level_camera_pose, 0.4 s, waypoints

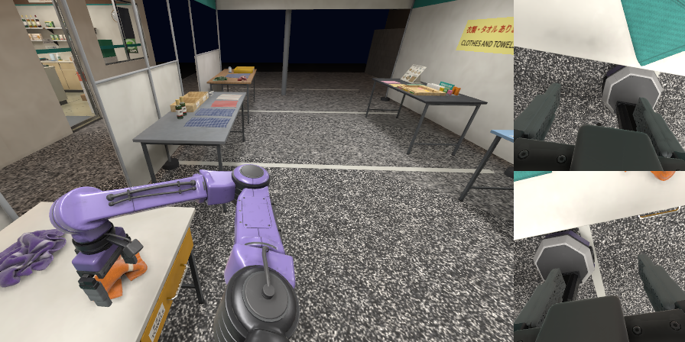R -324 485 313, 0 100 0, 7 0 100, 94. L -393 486 -424, 0 100 0, 7 0 100, 94. Base. Head -86 31. Camera 1507, 0 52 85, 100 0 0
R419621328500600500507500600094 L402621144500600500507500600094 B500500500 E500500

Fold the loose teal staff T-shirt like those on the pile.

R419621329500600500507500600094 L401621144500600500507500600094 B500500511
